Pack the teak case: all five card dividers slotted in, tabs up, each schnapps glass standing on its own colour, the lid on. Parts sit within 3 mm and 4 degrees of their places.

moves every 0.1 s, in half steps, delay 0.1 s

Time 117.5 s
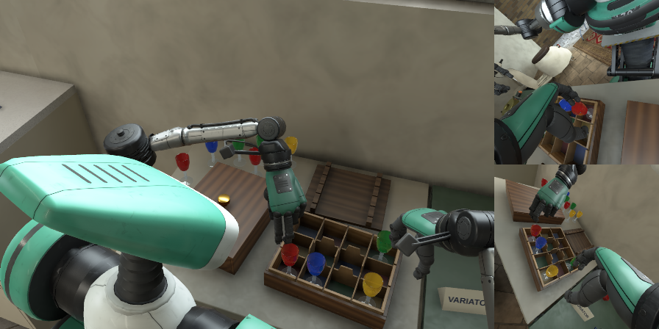C542 R566659366501600499480501598053t515513624i524580625m507581625r490541566l479539559e561652268 L507680407499600502473498596053t515487624i524419626m506419625r490460562l478461556e424649433

L425502585500468500500r500500502e418514513
L428500585500468500500r500500502e424510505
L428500585500468500500r500500502e432510502
L426500584500468500500e436508498
L426502584500470500500e441510494
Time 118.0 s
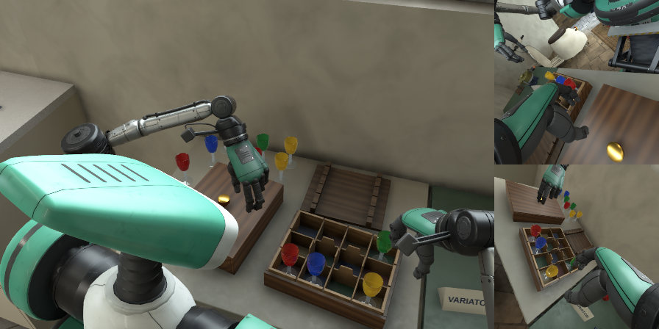C542 R566659366501600499480501598053t515513624i524580625m507581625r490541566l479539559e561652268 L487680432499600501444499583053t515488624i524419626m506419625r490460566l479461560e395650436

L428500585500470500500e450506492
L428502585500468500500e460506492
L428502585500468500500e464506491
L428498585502468499500
L425500585502468499500
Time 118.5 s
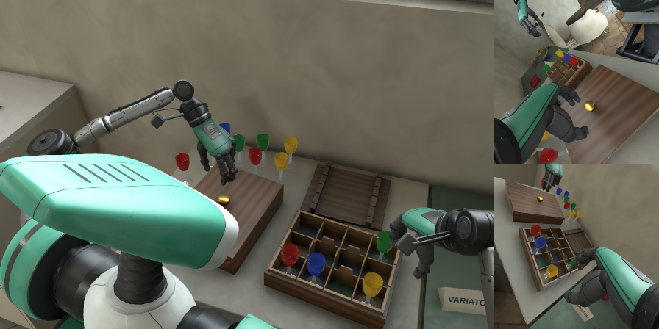C542 R566659366501600499480501598053t515513624i524580625m507581625r490541566l479539559e561652268 L470680452500600500426500567053t515488624i524419626m506419625r490460566l479461560e381651433

L426500586501468502500
L428502585501468502500
L428502582500468500500
L430510578502468499500e501498502
L437518572502470499500
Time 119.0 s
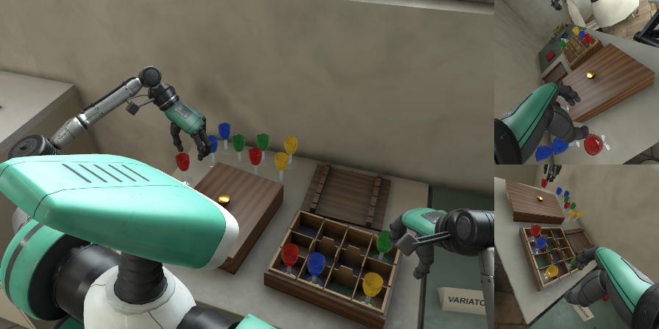C542 R566659366501600499480501598053t515513624i524580625m507581625r490541566l479539559e561652268 L452680474500600500410500543053t515488624i524419626m506419625r490460566l479461560e371652429

L458530547502476499500
L480536519500484500500
L494528502
hold
L500504497
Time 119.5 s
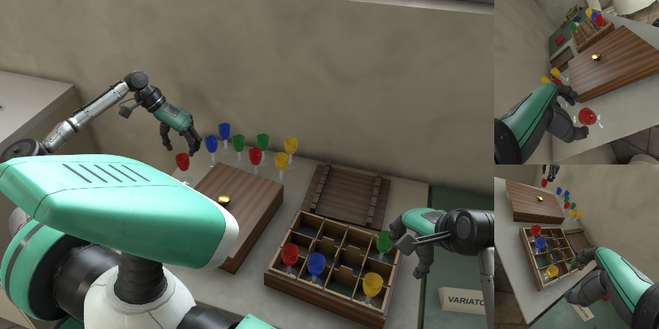C542 R566659366501600499480501598053t515513624i524580625m507581625r490541566l479539559e561652268 L444686483500600500404500529053t515488624i524419626m506419625r490460566l479461560e367653427

L499502496
hold
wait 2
L499500496500498500500
L497510497
L496526495
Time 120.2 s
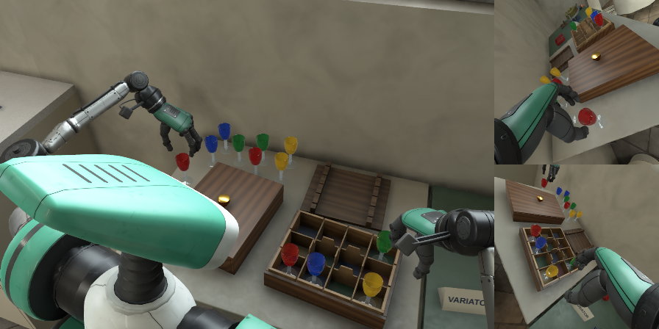C542 R566659366501600499480501598053t515513624i524580625m507581625r490541566l479539559e561652268 L445687482500600501404500528053t515488624i524419626m506419625r490460566l479461560e367653427

L495540494t500495500i500505500m500505500
L495544494
L496532495t500495500i500505500m500505500
L499516496t500496500i500506500m500505500
L500504497t500496500i500506500m500505500
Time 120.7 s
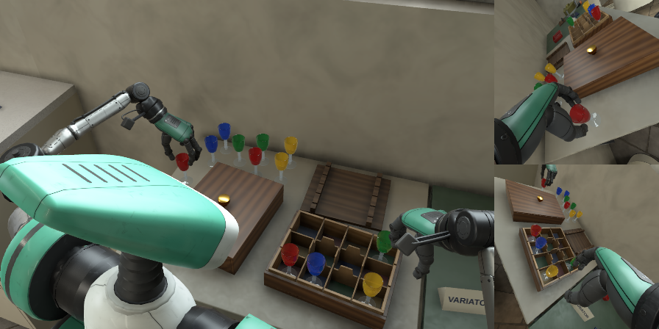C542 R566659366501600499480501598053t515513624i524580625m507581625r490541566l479539559e561652268 L444695482500600500404500528043t515483624i524424626m506424625r490460566l479461560e366656426

Lt500496500i500506500m500505500
Lt500496500i500506500m500505500
Lt500496500i500506500m500505500
L499488496t500501500i500501500m500505500
L499468496t500496499i499502499m500501499
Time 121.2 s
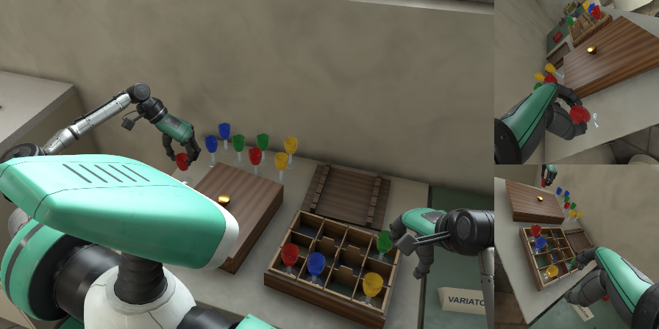C542 R566659366501600499480501598053t515513624i524580625m507581625r490541566l479539559e561652268 L444695482500600500404500528033t515480625i524432626m506431626r490460566l479461560e366656426

L504440492t501490498i499504498m500502498r500499498l500500498
L516414485500502500500t501484497i499507498m500504498r500500497e541474521
L534408472500504500500t501486497m500505498l501500497
L555418460500506500500m500506499r500500497
L573444448500506500500m500506498r500500497l501499498
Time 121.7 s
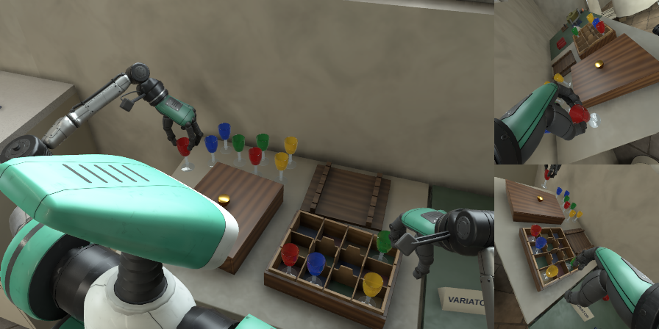C542 R566659366501600499480501598053t515513624i524580625m507581625r490541566l479539559e561652268 L449677479500600501405500530031t515478624i524432625m506431625r490460563l479461557e368651428

L586468440500504500500t501488498i499508498l500500498
L592488435500504500500r500500497l500500498
L593496434e566492524
L592500435500504500500i499507499r500499497l500500498e570490523
L592500435502504499500e575492522
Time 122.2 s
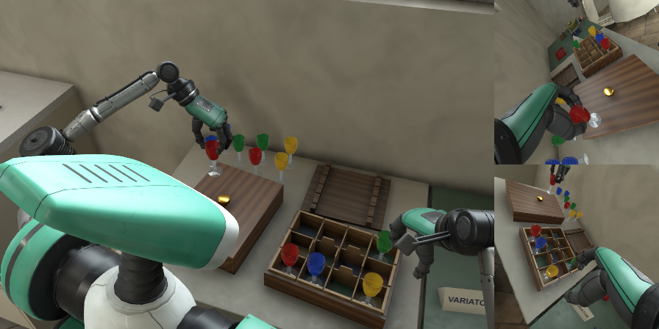C542 R566659366501600499480501598053t515513624i524580625m507581625r490541566l479539559e561652268 L474671463499600501406499534031t515478624i524433625m506431625r490460559l479460554e381647433

L593502434500504497500r500499498l500499498e582496521
L595500435500504497500e584496517
L592502435499504498500e592496515
L592502435500504500500r499499499l500499499e593494509
L592500435
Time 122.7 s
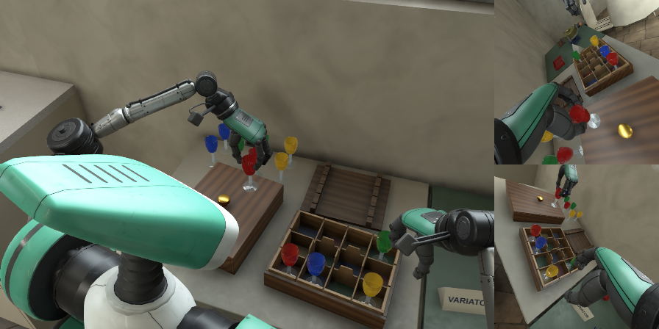C542 R566659366501600499480501598053t515513624i524580625m507581625r490541566l479539559e561652268 L496671448500600500407500537031t515478624i524433626m506431625r490459557l479459552e393646435

L592500435502504499500
L592502435r500498499
L593500437500504497500e604496488
L592500435500504497500e601496482
L590500436502504499500e605496473
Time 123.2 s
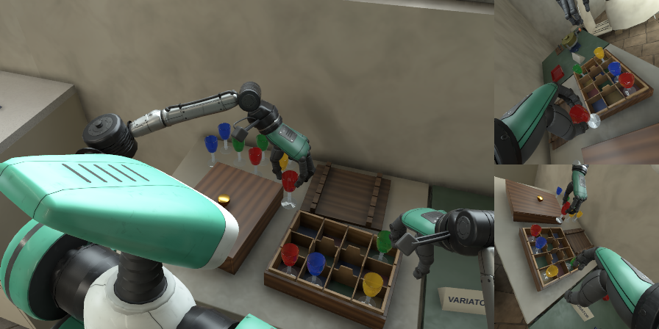C542 R566659366501600499480501598053t515513624i524580625m507581625r490541566l479539559e561652268 L520671433500600501408500540031t515478624i524433626m506431625r490457556l478458551e414643435

L590502436500504500500e609500465
L589500438e605498458
L571508447500502497500
L545516466
L519520485502502499500
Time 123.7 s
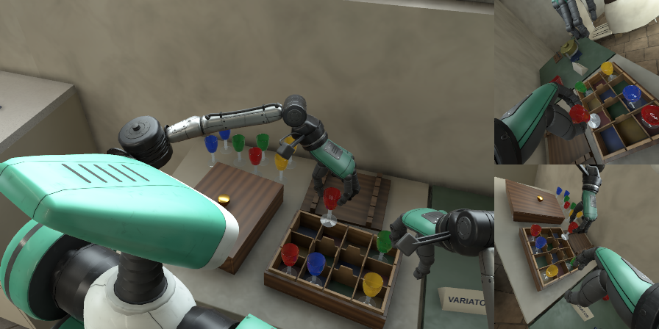C542 R567659366501600499480501598053t515513624i524580625m507581625r490541566l479539559e561652268 L543673418500600501410500543031t515478624i524433626m506431625r490457556l478458551e438640427

L505514493
hold
hold
hold
L493524498496500498500
L492548496492500499500
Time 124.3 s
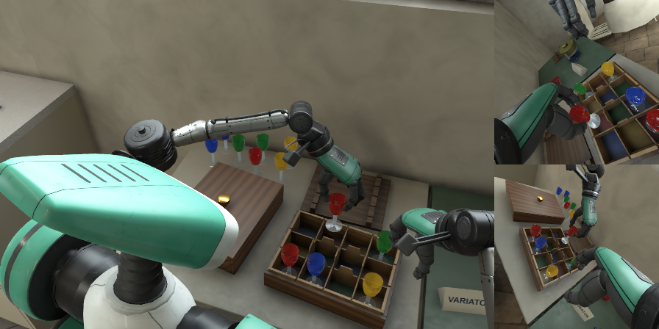C542 R566659366501600499480501598053t515513624i524580625m507581625r490541566l479539559e561652268 L544674418500600501410499543031t515478624i524433626m506431625r490457556l478458551e439641426

L493572498t502487497i499507498m500505499
L497576497e512542498
L496562498
L496538498
L496520495
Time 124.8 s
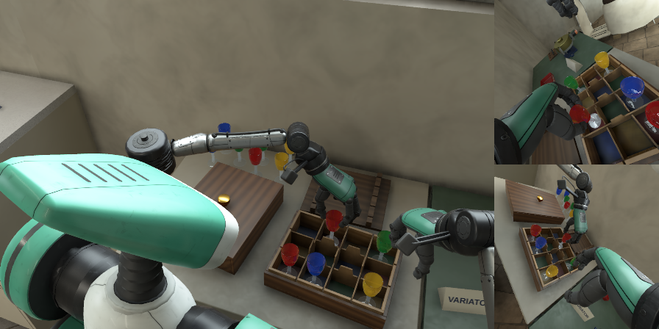C542 R566659366501600499480501598053t515513624i524580625m507581625r490541566l479539559e561652268 L543690418500600497410501543031t515478624i524433626m506431625r490457556l478458551e437649428

L496512495
L497506497
hold
hold
hold
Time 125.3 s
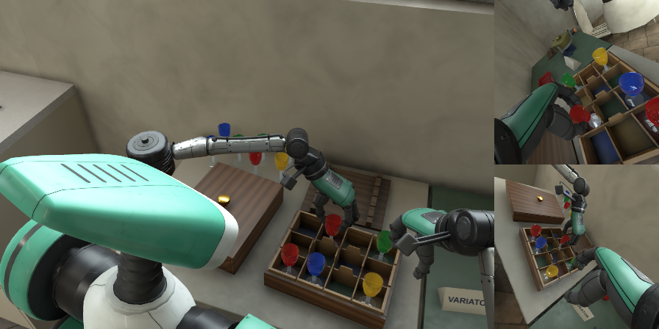C542 R566659366501600499480501598053t515513624i524580625m507581625r490541566l479539559e561652268 L543692418500600497410501543031t515478624i524433626m506431625r490457556l478458551e437650428

L497500500
L498496501
L498498501
L499502498
L497506497
hold
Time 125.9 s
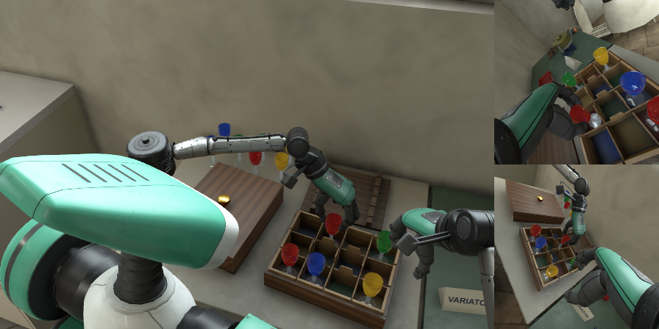C542 R566659366501600499480501598053t515513624i524580625m507581625r490541566l479539559e561652268 L543692418500600497410501543031t515478624i524433626m506431625r490457556l478458551e437651428

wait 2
Lt501491499i499505499m500504499
L496502498t500497500i500502500m500501500
Lt500501500i500499500m500499500
Lt500501500i500499500m500498500
Lt500502500i500498500m500498500
L497500497t500502500i500497500m500497500
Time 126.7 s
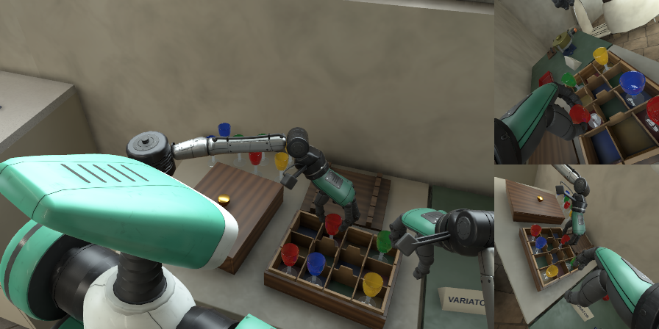C542 R566659366501600499480501598053t515513624i524580625m507581625r490541566l479539559e561652268 L543693418500600497410501543035t515480624i524431626m506429626r490457556l478458551e437651428

R496496495 L496480498500498500500t500505500i500493500m500494500r500501501l500501501
R496494495 L493458501500496500500t500508500i500489500m500491500r500500503l500501504
R496494495500502500500 L481440518501488502500t500506500m500492500r500501504l500501503
L468438539501480502500t500503500r500502507l501502504
R497500497 L452456565500478500500l501501504e467482514
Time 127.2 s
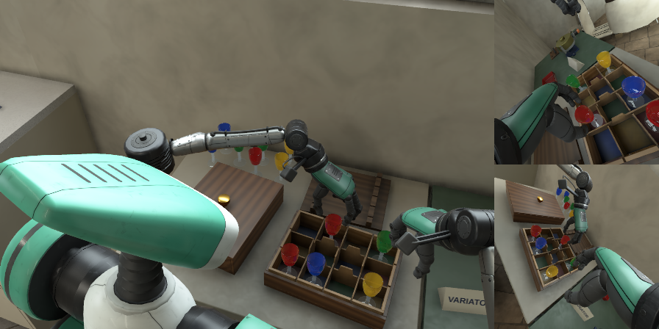C542 R566658366501600499481501598053t515513624i524580625m507581625r490541566l479539559e561652268 L542686420500600498408501540051t515487624i524421626m506421626r490457559l478460554e436648429

L442480581500478500500r500500503l501501504
L437496588501478502500r500500502
L437498588503476500500r500500502l500500502
L438502585503476500500
L438502585500478500500e467506507
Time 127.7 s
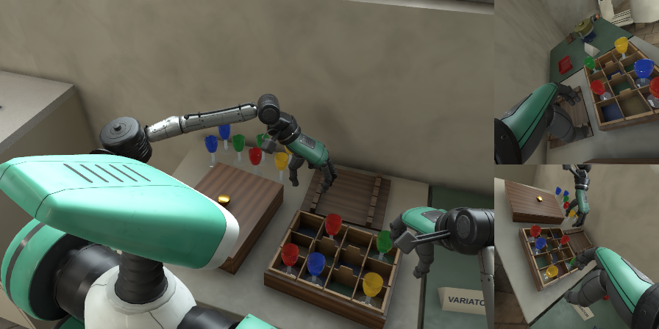C542 R566658366501600499481501598053t515513624i524580625m507581625r490541566l479539559e561652268 L529680440500600498402501521053t515487624i524419626m506419626r490459565l479461559e421644434

L436502586500478500500r500501501
L437500588503478500500
L438502585503478500500
L439500586501478502500
L437500588501478502500
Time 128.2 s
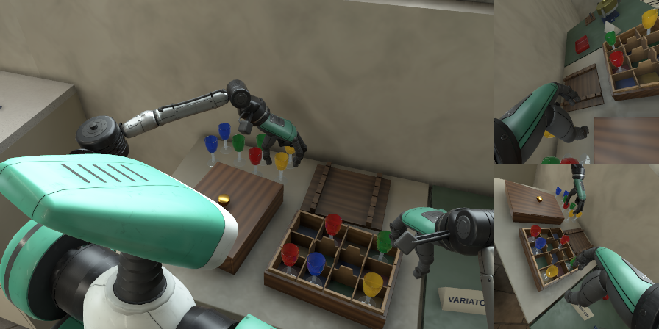C542 R566658366501600499481501598053t515513624i524580625m507581625r490541566l479539559e561652268 L513680462501600500400501501053t515487624i524419626m506419626r490460566l478461560e408645436

L438502585501478502500e500506500
L441510579502478499500e500506500
L446518570502478499500
L466530544503482500500
L484536518501488502500
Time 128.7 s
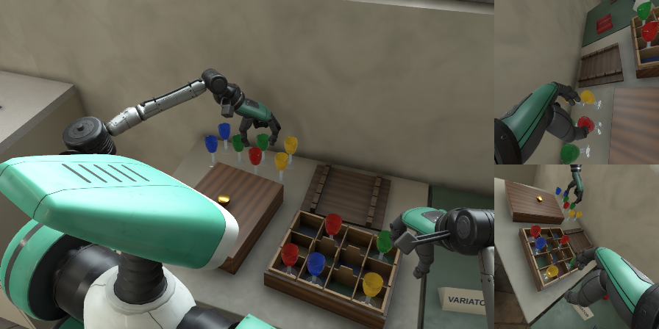C542 R566658366501600499481501598053t515513624i524580625m507581625r490541566l479539559e561652268 L499681484501600500402501482053t515487624i524419626m506419626r490460566l478461560e401646436

L496528501
hold
L498502494502500499500
hold
hold
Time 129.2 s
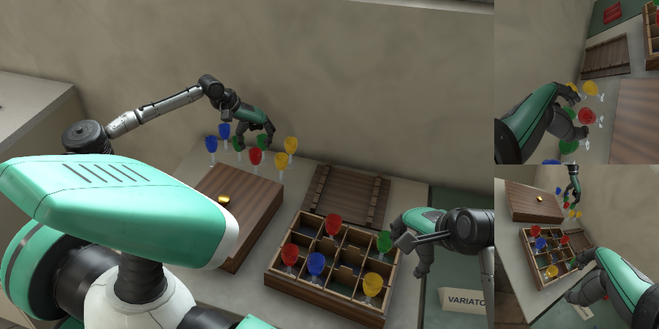C542 R566658366501600499481501598053t515513624i524580625m507581625r490541566l479539559e561652268 L497686487500600500403501477053t515487624i524419626m506419626r490460566l478461560e400648436

hold
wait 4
L499518493
L501536492501500502500t500497500i499503500m500503500
L499544493t500495500i499505500m500505500
L498538494t500495500i500506500m500506500
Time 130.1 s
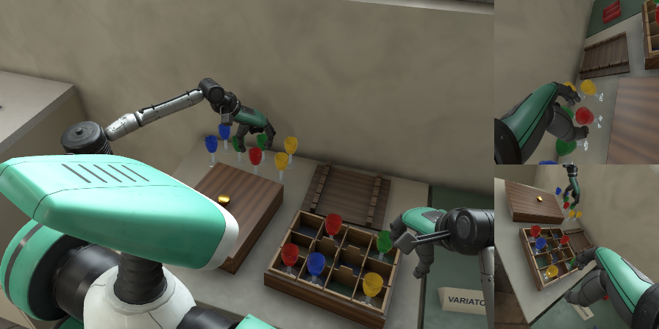C542 R566658366501600499481501598053t515513624i524580625m507581625r490541566l479539559e561652268 L497690486500600501403500477052t515487624i524419626m506419626r490460566l478461560e399649436

L496524495t500496500i500506500m500506500
Lt500496500i500506500m500506500
L497500497t500496500i500507500m500506500
Lt500496500i500507500m500506500
Lt500496500i500507500m500506500
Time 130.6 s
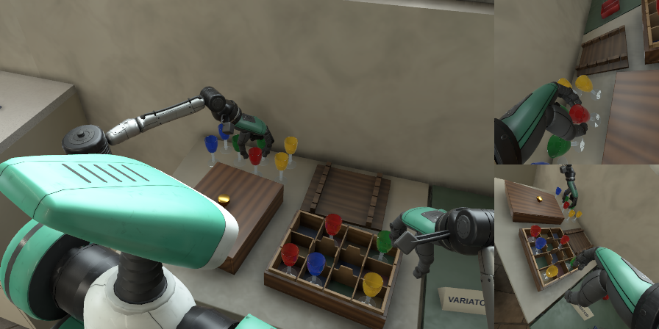C542 R566658366501600499481501598053t515513624i524580625m507581625r490541566l479539559e561652268 L497695486500600501403500477036t515480624i524429626m506429626r490460566l478461560e399651436

L497496497t500499499i500502499m500501499
L496478495t500493499i500503499m500502499r500500499l501500499
L498454494t501488498i499505498m500504498r500500497l501500497
L501426492500502500500t501485497i499506498m500506498e537472498
L506408485t501487497i499507498r500500497
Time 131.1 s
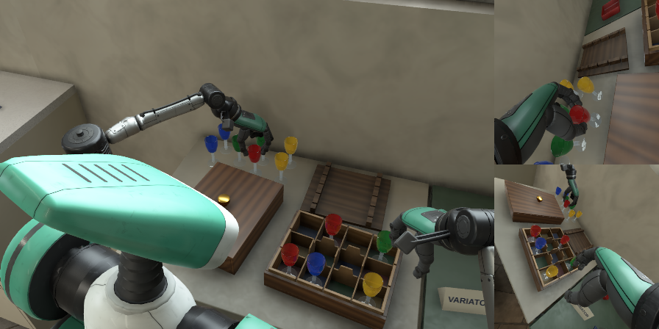C542 R566658366501600499481501598053t515513624i524580625m507581625r490541566l479539559e561652268 L497691486500600501403500477033t515479624i524432626m506431625r490460565l479461559e399650436

L517400470500504500500t501486497i499508498m500507498r500500497l501500497
L527406454500504500500r500500497
L539426434500506500500t501487498r500500497
L551446420r500500497l500500498e551474492
L557470409500504500500e551480492
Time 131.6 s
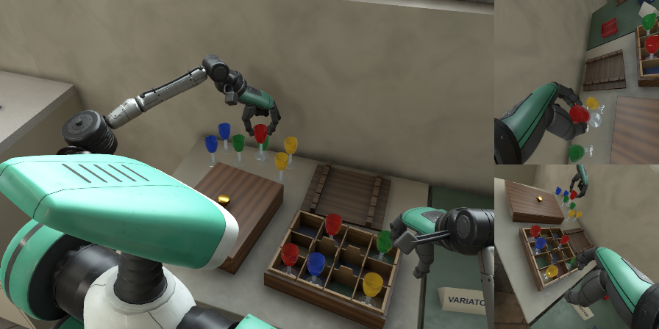C542 R566658366501600499481501598053t515513624i524580625m507581625r490541566l479539559e561652268 L504667476500600501402500481032t515479624i524433625m506432625r490460560l480461554e405638435

L560486407500504500500e553488492
L562496405500504500500t501486497r500499498l500499498e559496493
L562500405500504500500e563498492
L561502404500504500500e564496489
L561502404500504500500r499499499l500499499e567498487
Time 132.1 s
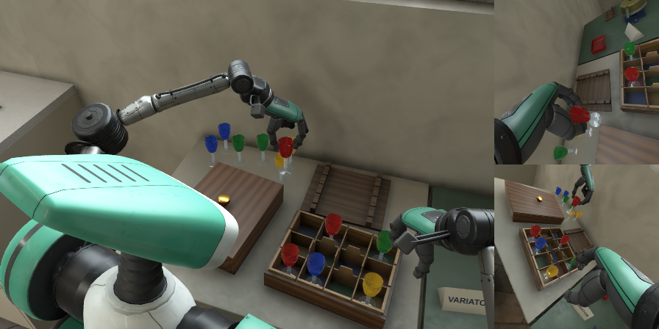C542 R566658366501600499481501598053t515513624i524580625m507581625r490541566l479539559e561652268 L520664453500600501401500484032t515479624i524433625m506432625r491460557l479460552e414634433

L561500404499504498500e571492483
L562502405
L560502407500504500500r500498499l500499500
L562500405
L561500404502504499500
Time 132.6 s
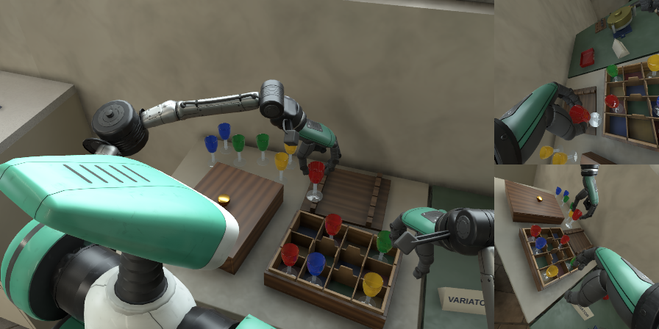C542 R566658366501600499481501598053t515513624i524580625m507581625r490541566l479539559e561652268 L535664432500600501401500486032t515479624i524433625m506432625r490459556l478459551e425631429

L559500405e578498462
L559500405499504498500e578498457
L560500407499504498500
L562502405
L560504407502502499500
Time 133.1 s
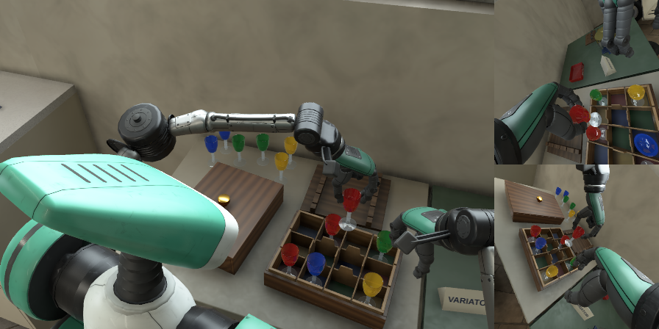C542 R566658366501600499481501598053t515513624i524580625m507581625r490541566l479539559e561652268 L551664409500600501401500490032t515479624i524433625m506432625r490457556l478458551e442627420

L554522417502504499500
L543542429
L526550456499504498500e541532474
L509544480
L499528496
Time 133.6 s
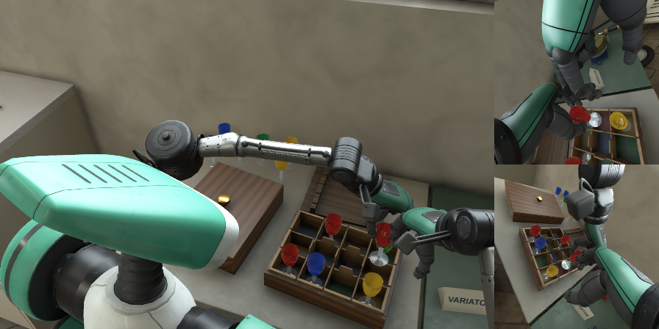C542 R566658366501600499481501598053t515513624i524580625m507581625r490541566l479539559e561652268 L564671390500600501400500492032t515479624i524433625m506432625r490457556l478458551e456630408

hold
hold
hold
L496502498
L496502498
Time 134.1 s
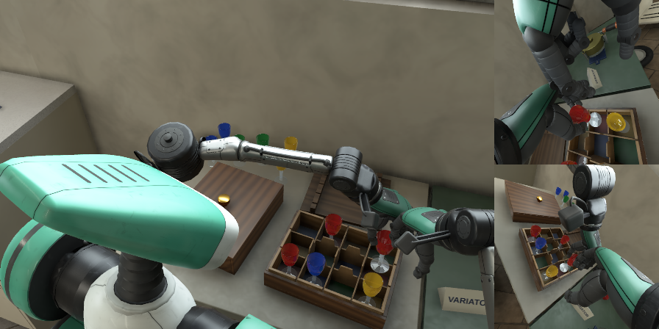C542 R566658366501600499481501598053t515513624i524580625m507581625r490541566l479539559e561652268 L565674390501600501400501493032t515479624i524433625m506432625r490457556l478458551e456631409

L494502499
hold
hold
hold
L496524498504500502500
L496548498507500505500
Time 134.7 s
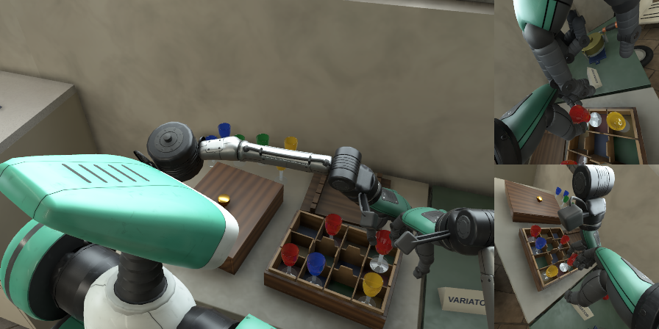C542 R566658366501600499481501598053t515513624i524580625m507581625r490541566l479539559e561652268 L564675390501600501400501493032t515479624i524433625m506432625r490457556l478458551e456631409

L496570498e515550503
L497574497e512562508
L497562500e512562508
R497500497 L497538497e510546502
L496520498e508536501
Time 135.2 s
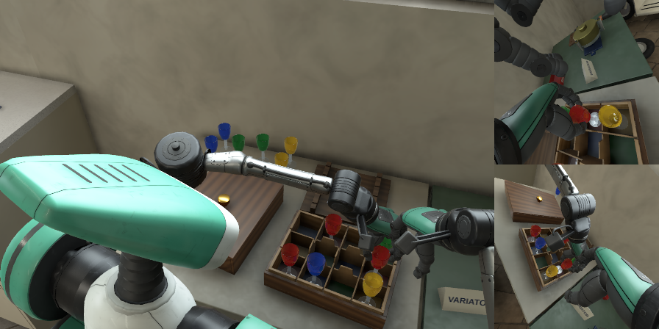C542 R566658366501600499481501598053t515513624i524580625m507581625r490541566l479539559e561652268 L564689391498600504400499493032t515479624i524433625m506432625r490457556l478458551e458639411

L496512495e507530499
Le506526498
L497504497
hold
hold
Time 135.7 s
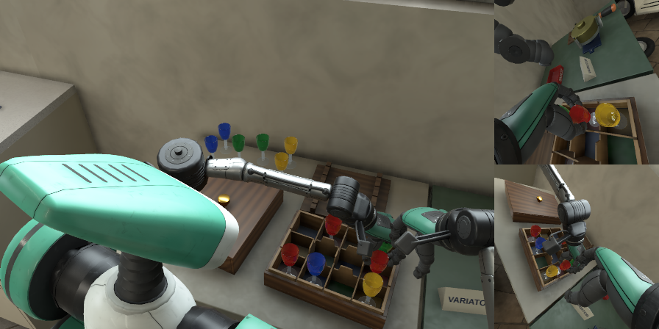C542 R566658366501600499481501598053t515513624i524580625m507581625r490541566l479539559e561652268 L564693391498600504400499493032t515479624i524433625m506432625r490457556l478458551e458643411

hold
Lt501490498i499505499m500505499
Lt500496500i500502500m500502500
L496502498500502500500t500501500i500499500m500499500
Lt500501500i500499500m500499500
Lt500502500i500498500m500498500
L497498497t500502500i500498500m500497500
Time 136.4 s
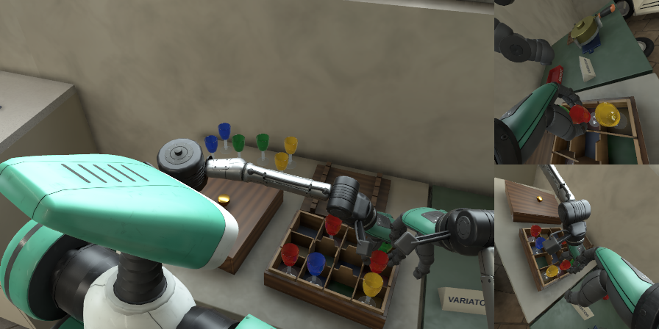C542 R566658366501600499481501598053t515513624i524580625m507581625r490541566l479539559e561652268 L564693391498600504400499494035t515480624i524431625m506430626r490457556l478458551e458643411

L496478498500498500500t500505500i500493500m500493500r500501501l500501501
R499500498 L493454504t500508500i500489500m500490500r500503503l500500503
L480436526500496500500t500505500r500502506l501502505
L468436552500494500500r500501504l500501503
L454458579499494498500r500500503l501502505e458494540
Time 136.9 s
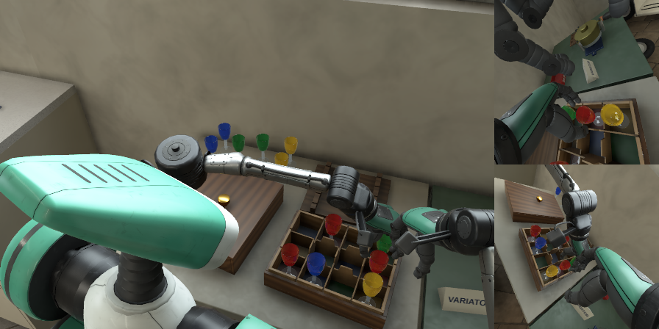C542 R566658366501600499481501598053t515513624i524580625m507581625r490541566l479539559e561652268 L563685393498600504400499492051t515487625i524421626m506421626r490460559l478459554e456641412

L445484591499496498500r500500502
L442498599500496500500l501501503
L442502599500496500500r500500502l500500502
L442502599500494500500r500500502
L442502599r500500502e453520531
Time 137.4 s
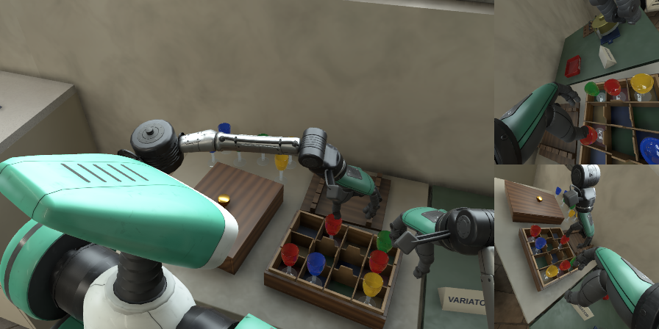C542 R566658366501600499481501598053t515513624i524580625m507581625r490541566l479539559e561651268 L551679416499600503401500488053t515487624i524419626m506419626r490460563l479461559e442640424

L443500598500496500500r500500502e458516524
L445500600500494500500e462522520
L443500598499494498500e470520517
L443502598498494501500
L442500599500496500500
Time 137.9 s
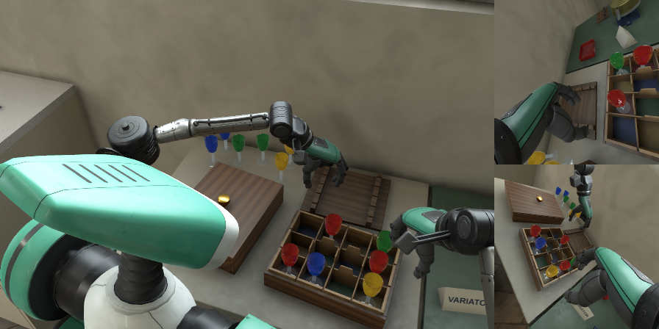C542 R566658366501600499481501598053t515513624i524580625m507581625r490541566l479539559e561652268 L537680442500600502401500483053t515487624i524419626m506419626r490460566l478461560e427642432

L442502597500496500500
L443502598500496500500
L445502597500494500500
L445508594500494500500
L449518583500496500500e514516499
